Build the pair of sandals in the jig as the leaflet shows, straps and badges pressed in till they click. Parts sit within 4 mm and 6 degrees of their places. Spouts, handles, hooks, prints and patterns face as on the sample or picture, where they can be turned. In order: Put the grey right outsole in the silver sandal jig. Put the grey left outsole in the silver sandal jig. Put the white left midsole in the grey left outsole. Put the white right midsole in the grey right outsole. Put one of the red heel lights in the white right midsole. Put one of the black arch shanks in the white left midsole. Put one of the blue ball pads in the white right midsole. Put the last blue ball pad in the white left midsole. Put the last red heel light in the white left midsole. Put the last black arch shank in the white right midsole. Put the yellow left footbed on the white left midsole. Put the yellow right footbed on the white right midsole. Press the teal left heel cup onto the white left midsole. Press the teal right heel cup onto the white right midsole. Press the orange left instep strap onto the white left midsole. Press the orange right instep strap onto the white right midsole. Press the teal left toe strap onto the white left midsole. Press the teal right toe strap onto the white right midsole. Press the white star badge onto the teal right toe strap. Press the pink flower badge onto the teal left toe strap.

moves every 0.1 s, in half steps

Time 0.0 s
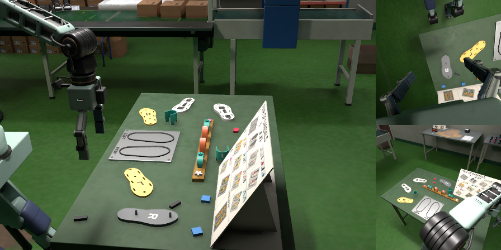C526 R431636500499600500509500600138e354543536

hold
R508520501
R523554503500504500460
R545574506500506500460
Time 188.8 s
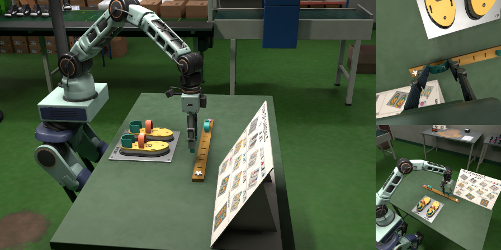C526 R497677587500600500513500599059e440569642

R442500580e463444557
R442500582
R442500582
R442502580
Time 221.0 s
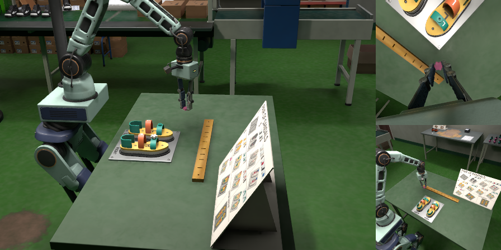C526 R492670647500600500422500562023e421550664

R458500471500462502500
R458500471500462502500
R458502473500462500500
R458500473500462500500
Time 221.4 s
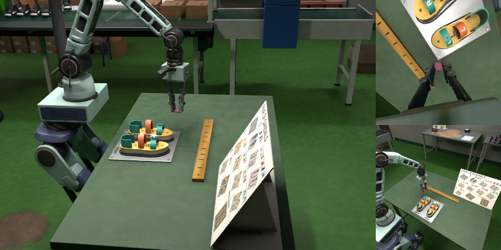C526 R483670641500600500407500537023e415547662

R458500473500464500500
R460500473500462502500
R458500471500462502500
R458504473500464500500
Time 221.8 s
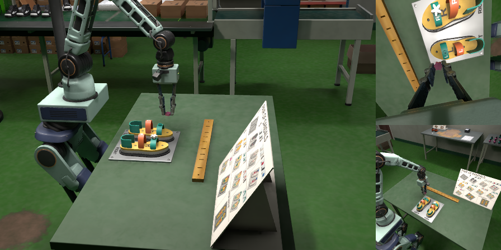C526 R474670635500600500400500509023e409545660

R460510475498466500500
R471516482498472502500
R482520488500482502500
R491518493500492500500
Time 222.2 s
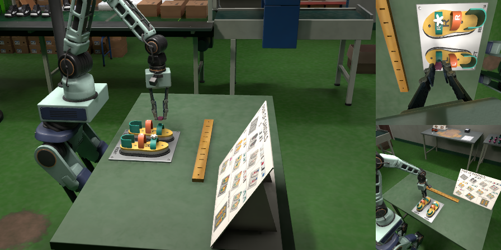C526 R467673631499600500401499488023e407545659

R497510496
R498504500
R500502500
hold
hold
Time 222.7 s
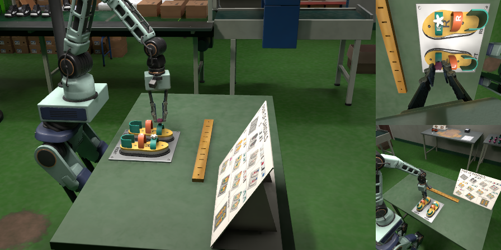C526 R467675631500600500401500487023e408545658

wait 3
R500502500
R500504500
R500508500
R500508500
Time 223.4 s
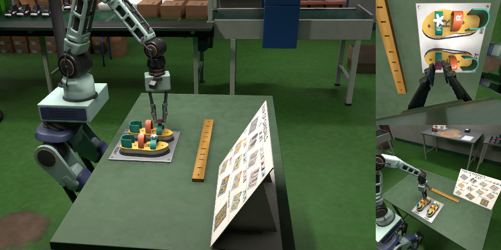C526 R467676631500600500401500487023e408545658

R500510500
R500512500
hold
hold
